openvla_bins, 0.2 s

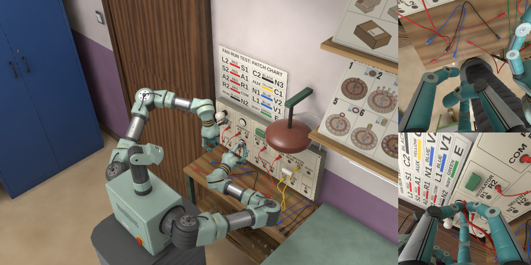R 204 66 1878, 55 -64 55, 9 69 72, 6, tips 0 -11 146, 9 6 146, -9 5 146. L 75 72 1930, 20 77 61, 82 20 -53, 29, tips 0 -28 102, 17 -10 146, -17 -10 146. Base. Camera 1551, -7 -77 -63

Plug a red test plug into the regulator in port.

140 133 158 119 141 143 32 128 128 128 128 128 128 128 128 128 117 123 131 124 103 120 51 128 128 128 128 128 128 128 128 128 128 128 128
